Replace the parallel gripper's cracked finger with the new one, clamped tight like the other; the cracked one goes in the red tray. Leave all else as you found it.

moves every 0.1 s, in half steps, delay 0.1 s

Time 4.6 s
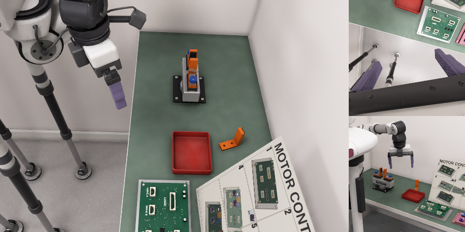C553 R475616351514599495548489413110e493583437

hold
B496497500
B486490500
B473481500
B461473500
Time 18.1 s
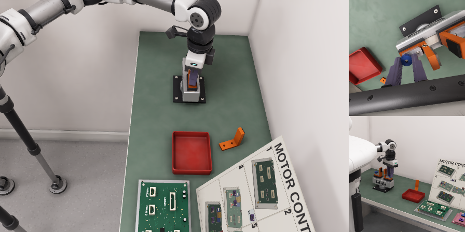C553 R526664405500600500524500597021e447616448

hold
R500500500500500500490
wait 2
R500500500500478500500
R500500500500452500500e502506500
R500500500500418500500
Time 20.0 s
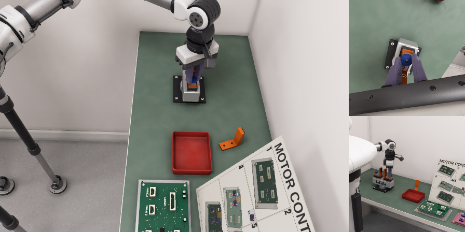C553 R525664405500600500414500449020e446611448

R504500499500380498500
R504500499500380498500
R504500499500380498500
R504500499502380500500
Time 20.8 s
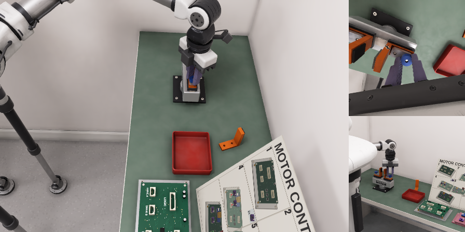C553 R525663405499600499567500426020e445605447

R504500501502380500500
R503500503502380500500
R503500503504382499500
R503500503504392501500
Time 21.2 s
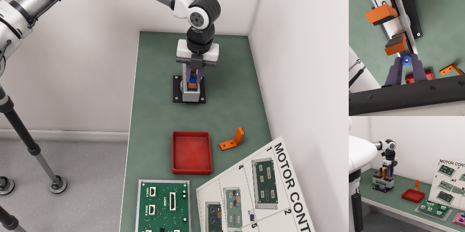C553 R526663404500600499599500489020e445601446

R503500503502406502510
R502500502502428500500
R500500502502452500500
R500500502500494500500
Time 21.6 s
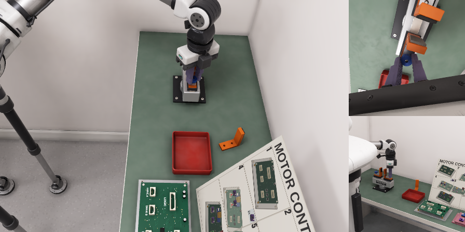C553 R526663405500600500583500555027e445596444

R500500502500536500500
R500500502500578500500e502522508
R500502500500604500500
R500502500500618500500
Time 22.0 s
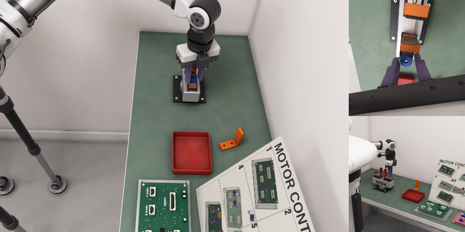C553 R526663405500600500596500527030e445598445

R500500500500620500500
R500498500500620500500
R500500500500620500500
R500500500500620500500
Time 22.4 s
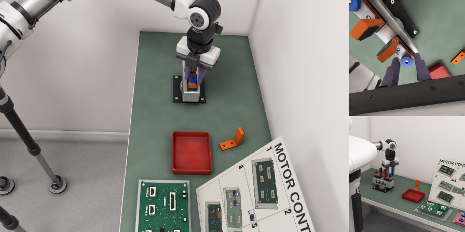C553 R526663405500600500585500448030e445602446

R500500500500620500500
R500500500498620500500
R500500500498620500500
R500502500500620500500
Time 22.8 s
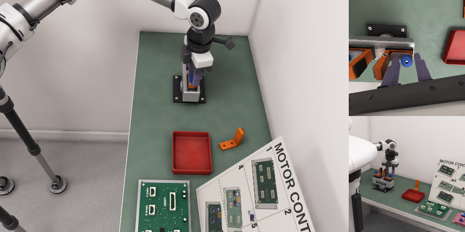C553 R526663405500600500529500404030e446606447

R500500500500620500500
R500500498500620500500
R500500500500620500500
R500500500500620500500
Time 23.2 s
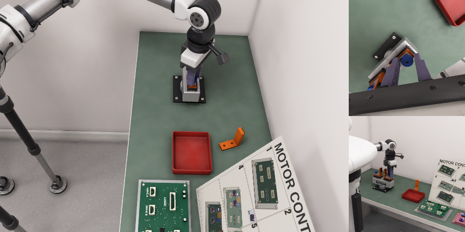C553 R526663405500600500440500420030e446609448

R500500500500620500500
R500500500500620500500
R500500500500620502500
R500500500500620502500
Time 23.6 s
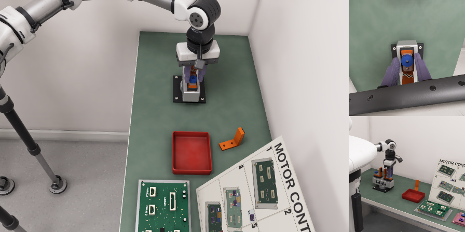C553 R526663405501600500400501491030e446612448

R502500500498620500500
R500500500498620500500
R500500500500620500500
R500500500500620500500
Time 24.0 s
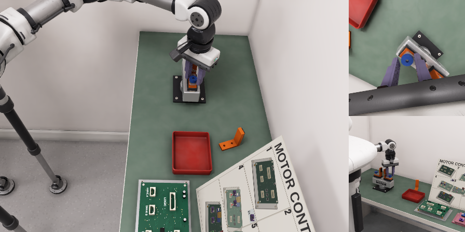C553 R526663405500600500426500567030e447614448

R500500500500618500500
R500500500500608500500
R500500500500592500484
R500500500500572500500
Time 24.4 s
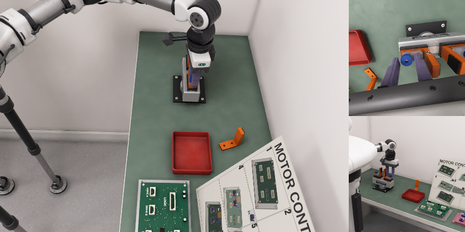C553 R526663405500600500495500600030e447616448

R500500500500552500500
R500502500500528500500
hold
hold
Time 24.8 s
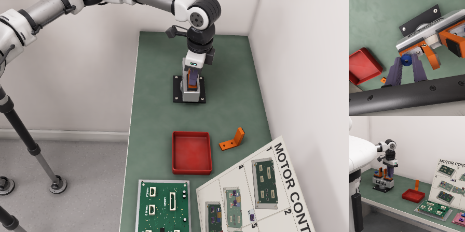C553 R526663405500600500526500597021e447616448

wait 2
R500502500500478500490
R500502500500452500500
R500500500500420500500
R500500500500396500500e500500500
